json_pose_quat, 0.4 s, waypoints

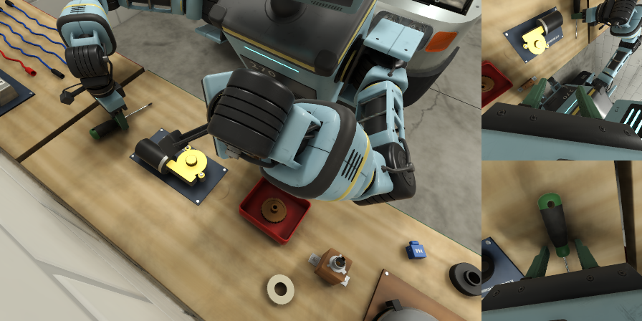R 491 -314 868, 0 -1 -100, -17 -98 1, 50. L 487 64 1136, -38 -56 -73, -46 -57 68, 58. Base. Camera 725 272 1494, -45 -28 -85, -57 82 3
{"right": {"position": [0.491, -0.314, 0.868], "rotation": [0.005, 0.996, -0.088, -0.001], "gripper": 0.050}, "left": {"position": [0.487, 0.064, 1.136], "rotation": [0.351, 0.882, -0.300, -0.099], "gripper": 0.058}, "base": [0.000, 0.000, 0.000]}

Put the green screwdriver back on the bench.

{"right": {"position": [0.482, -0.312, 0.940], "rotation": [0.005, 0.996, -0.088, 0.000]}}
